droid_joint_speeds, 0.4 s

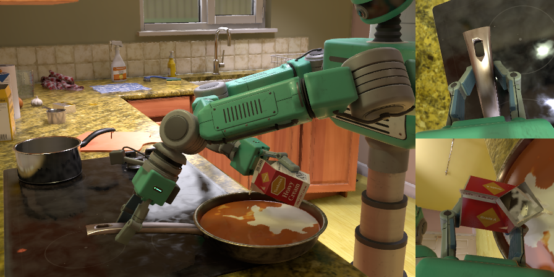R joints 77 14 92 88 140 37 8, 436 166 111, -29 91 -29, 30 -20 -93, 55. L joints 103 13 57 59 90 45 49, 778 158 62, 57 -4 -82, -7 -100 0, 28. Torso joints 342. Base. Camera 939 950 455, -37 -89 -26, -92 39 -1

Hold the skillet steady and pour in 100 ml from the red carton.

[0.39, -0.03, -0.29, 0.14, -0.29, -0.17, 0.23, 0.55, 0.00, 0.00, 0.00, 0.00, 0.00, 0.00, 0.00, 0.85, 0.000, 0.000, 0.000, 0.000]
